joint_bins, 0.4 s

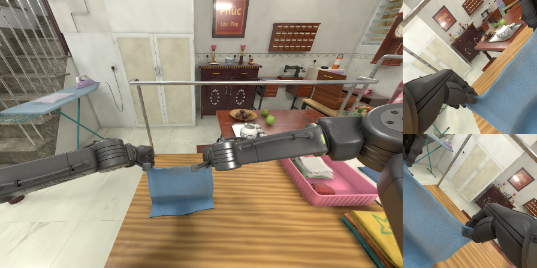R joints 113 26 -117 112 50 -58 92, 549 -21 991, 20 4 -98, 96 21 20, 0, tips 14 35 104, 19 44 106, 6 45 107, -11 38 102, -23 40 92. L joints 91 60 -92 120 48 -61 63, 549 192 991, 20 -3 -98, -97 15 -20, 0, tips 12 -34 106, 19 -43 106, 2 -42 106, -11 -38 102, -23 -40 92. Torso joints 690. Base. Head 0 32. Camera 144 1 1382, 85 0 -53, 0 -100 0

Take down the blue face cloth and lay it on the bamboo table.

119 121 122 108 125 141 125 0 128 128 128 128 128 128 128 128 128 128 128 128 128 128 128 120 118 124 107 125 139 123 0 128 128 128 128 128 128 128 128 128 128 128 128 128 128 128 127 128 128 128 128 128
